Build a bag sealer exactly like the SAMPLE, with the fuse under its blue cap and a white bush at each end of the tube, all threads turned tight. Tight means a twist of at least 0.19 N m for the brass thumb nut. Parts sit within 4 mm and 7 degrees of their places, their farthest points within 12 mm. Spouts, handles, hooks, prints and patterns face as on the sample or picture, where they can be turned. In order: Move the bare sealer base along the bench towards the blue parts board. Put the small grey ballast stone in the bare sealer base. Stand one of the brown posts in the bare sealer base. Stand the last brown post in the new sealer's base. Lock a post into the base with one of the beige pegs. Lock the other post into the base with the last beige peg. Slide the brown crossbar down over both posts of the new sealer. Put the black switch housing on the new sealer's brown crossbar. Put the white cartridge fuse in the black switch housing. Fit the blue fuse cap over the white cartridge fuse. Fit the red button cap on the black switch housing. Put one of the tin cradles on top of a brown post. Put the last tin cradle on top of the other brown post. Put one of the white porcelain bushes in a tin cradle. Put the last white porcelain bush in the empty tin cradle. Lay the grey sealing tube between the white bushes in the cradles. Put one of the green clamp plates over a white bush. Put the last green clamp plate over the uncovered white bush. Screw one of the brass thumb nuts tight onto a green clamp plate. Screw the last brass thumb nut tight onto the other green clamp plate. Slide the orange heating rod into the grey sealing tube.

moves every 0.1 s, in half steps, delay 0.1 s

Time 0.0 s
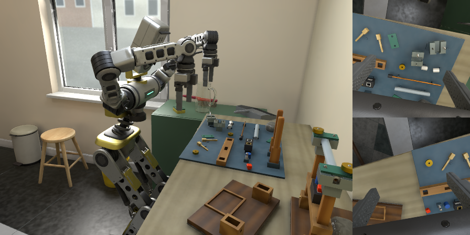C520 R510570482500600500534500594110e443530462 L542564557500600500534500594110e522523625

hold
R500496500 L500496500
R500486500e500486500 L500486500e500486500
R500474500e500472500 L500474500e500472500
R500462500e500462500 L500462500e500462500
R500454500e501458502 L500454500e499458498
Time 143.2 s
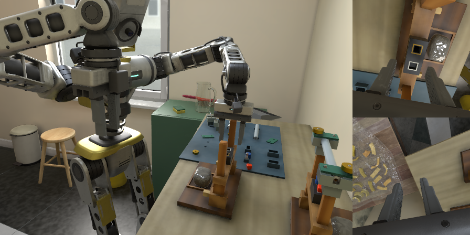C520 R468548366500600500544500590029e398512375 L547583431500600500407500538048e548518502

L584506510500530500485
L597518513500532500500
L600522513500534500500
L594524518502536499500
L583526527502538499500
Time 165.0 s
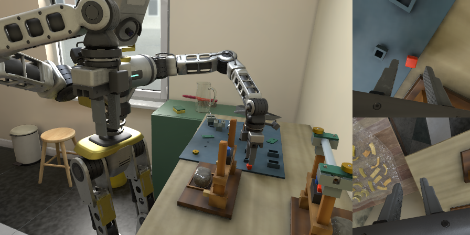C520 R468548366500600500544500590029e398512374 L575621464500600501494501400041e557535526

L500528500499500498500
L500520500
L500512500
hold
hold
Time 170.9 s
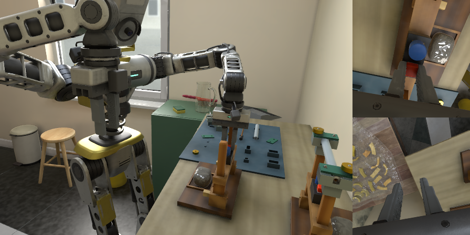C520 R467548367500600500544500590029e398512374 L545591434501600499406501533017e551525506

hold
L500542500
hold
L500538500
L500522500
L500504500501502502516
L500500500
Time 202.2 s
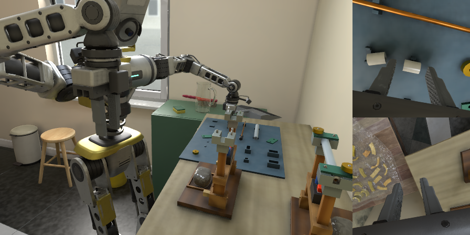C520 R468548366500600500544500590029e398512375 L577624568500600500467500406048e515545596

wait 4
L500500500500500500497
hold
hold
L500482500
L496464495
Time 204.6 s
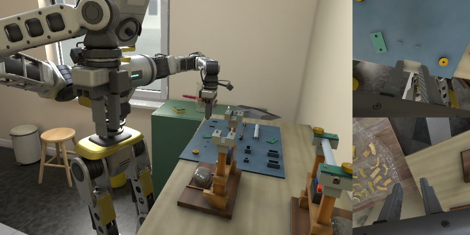C520 R468548366500600500544500590029e398512375 L538592513501600500467501406026e532540585

L453462409
L467462405e564448386
L477460401e549444384
L490460398
L503462398
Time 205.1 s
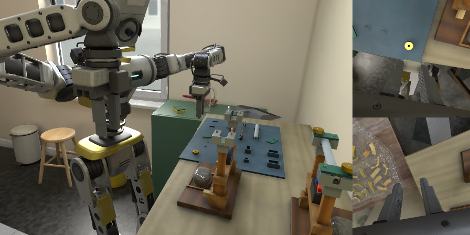C520 R468548366500600500544500590029e399512375 L526582488500600500466500406026e551528556

L510464397
L512464399
L512464399
L513464398
L515464399
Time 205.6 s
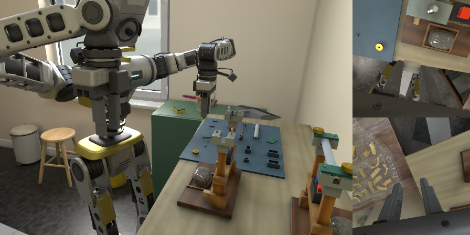C520 R468548366500600500544500590029e398512375 L529570457500600500466500406026e553518522

L513464400
L515464399
L515464399
L515464399
L515464399
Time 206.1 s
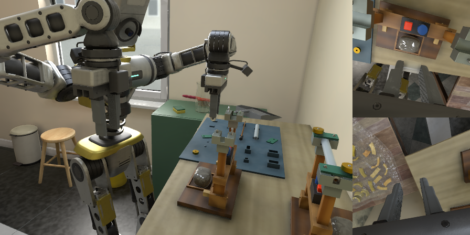C520 R468548366500600500544500590029e398512375 L532560429499600500466500406026e544515496

L514470405499502498500
L513482416
L511504441
L509522464
L507532484
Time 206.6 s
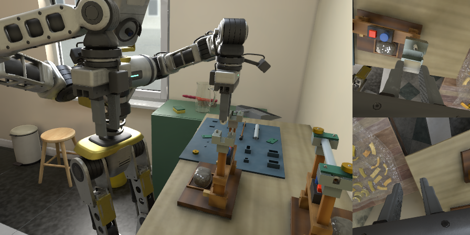C520 R468548366500600500544500590029e398512375 L535556407500600500465500406026e530517477

L505534496
L503520500
L501506502
hold
L500500500
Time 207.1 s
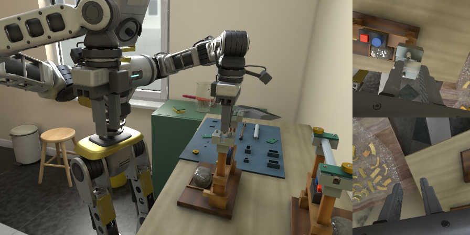C520 R468548366500600500544500590029e398512375 L535562406500600500465500406026e531519477

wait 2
L498506504
L496512508
L497514505
L498514501
L499514498
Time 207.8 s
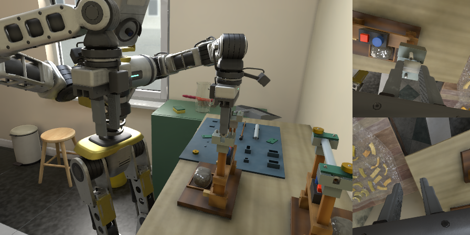C520 R468548366500600500544500590029e398512375 L535564407500600499465500406026e533519479

L499512498
L500508500
hold
hold
hold
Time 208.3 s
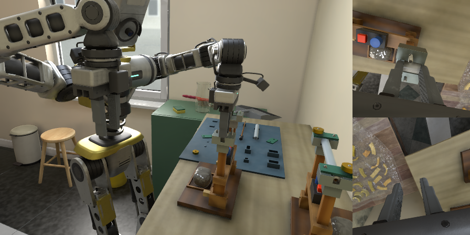C520 R468548366500600500544500590029e398512375 L535566407500600500465500406026e533520479

hold
L500500500500500500508
hold
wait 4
L500484500
L500466500
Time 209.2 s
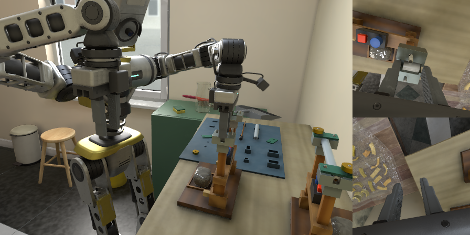C520 R468548366500600500544500590029e398512375 L535566407500600500465500406034e533520479

L498462501
L498468507
L499480524500498500500
L497496547
L495508569503496500500
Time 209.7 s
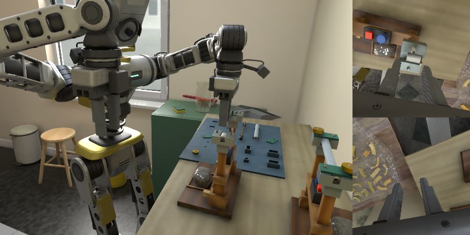C520 R468548366500600500544500590029e398512375 L534558409500600500466500406034e533516480

L493518585503496500500e551490577
L492524596503496500500
L490526603503494500500
L490526603503494500500
L490526603503496500500
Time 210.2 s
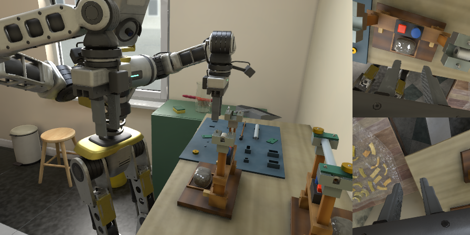C520 R468548366500600500544500590029e398512375 L532563433501600501470501405034e547515502

L490526603503496500500
L492528603503494500500
L492528603503494500500
L490526603503496500500
L490526603503496500500
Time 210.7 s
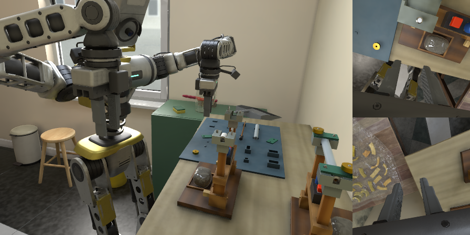C520 R468548366500600500544500590029e398512375 L530571461501600502474503403034e554518527

L492528603506494500514
L494528602506494500500
L494528602503496500500
L502528602503496500500
L512528602503494500500
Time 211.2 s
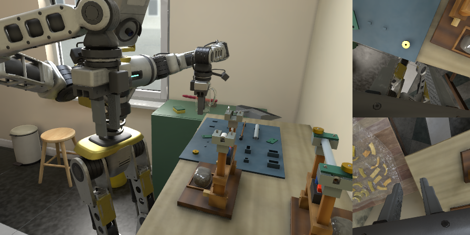C520 R468548366500600500544500590029e398512375 L527578489501600504479505402048e551526555

L524528597503494500500
L537526594504496499500
L549526589504496499500
L556528586503494500500
L559528583503494500500
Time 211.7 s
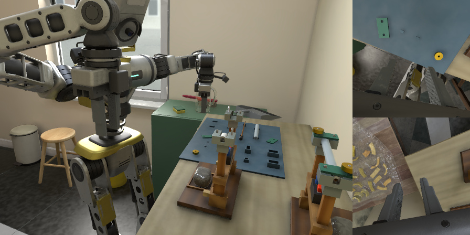C520 R468548366500600500544500590029e398512375 L537586518501600507484507402048e529541588

L561526585504496499500e432532544
L562526584503496497500e437532537
L561526582502494499500e448522525
L562526584e457512520
L562526584503496497500e466506515
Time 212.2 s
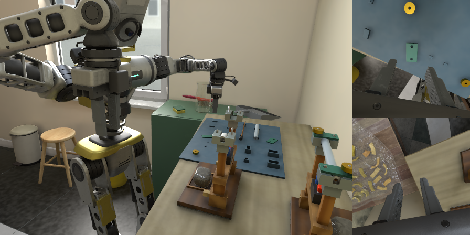C520 R468548366500600500544500590029e398512375 L551593539500600509488509401048e515548596

L562524584503494497500e478504508
L564524582503494497500e485506504
L562526584502496499500e497500500
L561528582502496499500e506496498
L560526578503496497500e510498497
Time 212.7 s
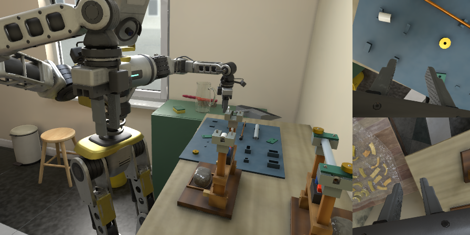C520 R468548366500600500544500590029e398512374 L569601565500599510493510401048e509549599

L556526573503496497500e518498493
L544526559502496499500
L535524541502496499500
L520526520
L508524506
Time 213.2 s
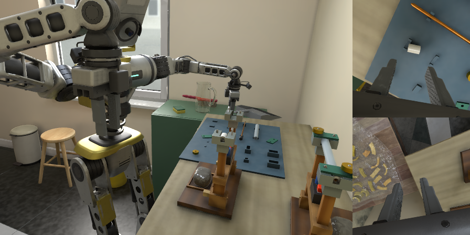C520 R468548366500600500544500590029e398512374 L581609581500599512497512401048e513547597

L503514500
hold
hold
L500500500
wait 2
L502514499
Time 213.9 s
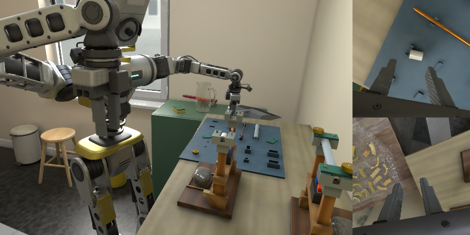C520 R468548366500600500544500590029e398512374 L581611581501599512497512401048e513547597

L503528497
L503536497
L502540496
L503538497
L502532499e509506495
